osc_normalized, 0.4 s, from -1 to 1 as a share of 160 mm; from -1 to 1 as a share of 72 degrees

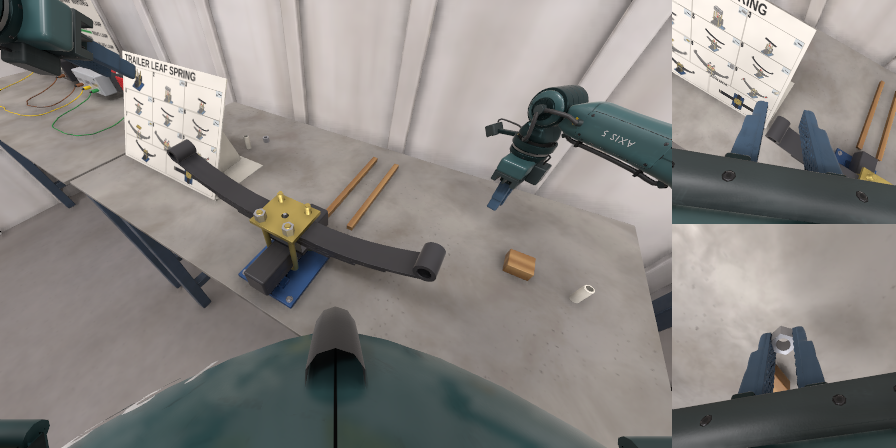R 533 -363 85, -4 3 -100, 64 -77 -5, 18. L 544 335 351, 74 -14 -66, -18 -98 0, 32. Base. Head 0 48. Camera 108 0 483, 67 0 -74, 0 -100 0

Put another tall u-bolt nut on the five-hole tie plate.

[-0.045, 0.420, 0.114, 0.020, 0.002, 0.411, 0.99, 0.000, 0.000, 0.000, 0.000, 0.000, 0.000, 0.41, 0.000, 0.000, 0.000, 0.000, 0.000]
